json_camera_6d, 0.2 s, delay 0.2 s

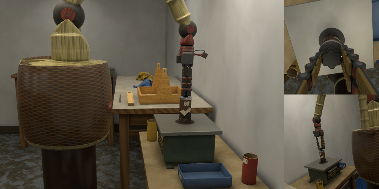R 204 -20 1340, 0 98 21, -6 20 -98, 37. Base. Camera 574, 0 -98 -20
{"arm": {"position": [0.204, -0.020, 1.340], "rotation": [0.998, 0.013, -0.055, -0.056, 0.205, -0.977], "gripper": 0.037}, "base": [0.000, 0.000, 0.000]}

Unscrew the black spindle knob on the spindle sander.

{"arm": {"position": [0.206, -0.019, 1.339], "rotation": [0.987, 0.036, -0.158, -0.162, 0.202, -0.966], "gripper": 0.051}, "base": [0.000, 0.000, 0.000]}
